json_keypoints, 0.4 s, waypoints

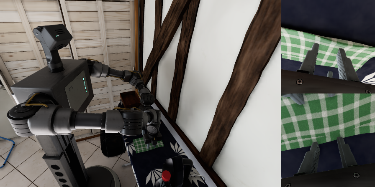R 548 -3 952, -2 6 -100, 94 34 0, 35. L 518 80 951, 11 -31 -94, 94 34 0, 35. Base. Camera 504 -624 1760, -5 85 -53, 100 6 1
{"right": {"points": [550.7, -9.8, 1071.5, 522.7, -12.5, 951.7, 573.9, 6.3, 951.7]}, "left": {"points": [504.7, 118.0, 1064.5, 543.9, 89.6, 951.3, 492.1, 71.0, 951.4]}, "base": [0.0, 0.0, 0.000]}

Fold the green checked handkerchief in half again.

{"right": {"points": [548.5, -7.4, 1051.0, 520.8, -9.9, 931.2, 572.0, 8.8, 931.4]}, "left": {"points": [504.5, 115.2, 1047.0, 544.0, 87.9, 933.6, 492.4, 68.9, 933.6]}}
